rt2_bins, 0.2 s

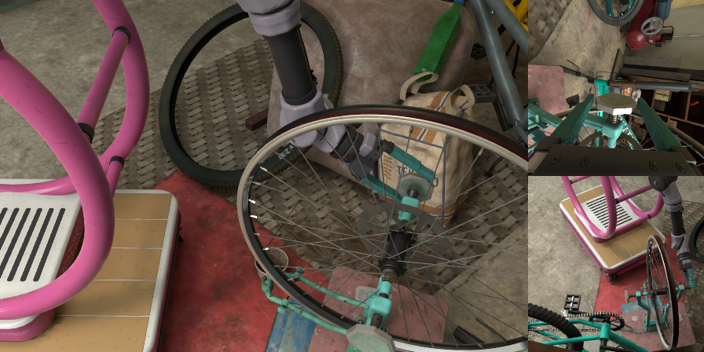R 919 -19 486, 85 -27 -45, 41 -17 89, 80. Camera 637 -709 1203, -1 71 -71, 100 1 0

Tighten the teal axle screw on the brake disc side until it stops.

0 129 128 128 137 150 129 0
